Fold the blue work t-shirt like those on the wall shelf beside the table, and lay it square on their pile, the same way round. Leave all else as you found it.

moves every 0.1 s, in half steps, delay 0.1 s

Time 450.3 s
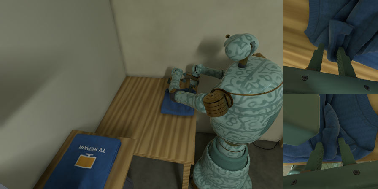C540 R568751541471595490522517596032e653722544 L530753556475594525469517406028e531696472

R502472504e496492508 L502472504
R502474504 L500472504
R500474502 L502472504
R500474504 L502472504
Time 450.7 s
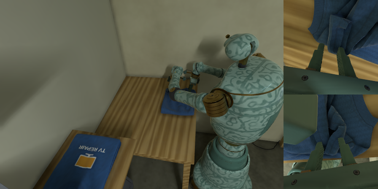C540 R569746542471595490522517596032e653721546 L530748557475594525469517406028e531694472

R502472504 L502472504
R502472502500500500495 L502474500500500500497
R496476492502500500500 L500478488
R490482478506500500495 L498482474502502498494
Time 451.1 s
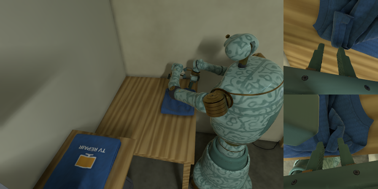C540 R569740543471595490522516596027e651717550 L530742558475594525469517406025e530691473

R487486468508502500500 L499486464504502496500
R485488468508502498494 L497488462504502496495
R485490468508502498500 L497490462502500496500
R485492466510502498494e468500493 L497492460502500496496
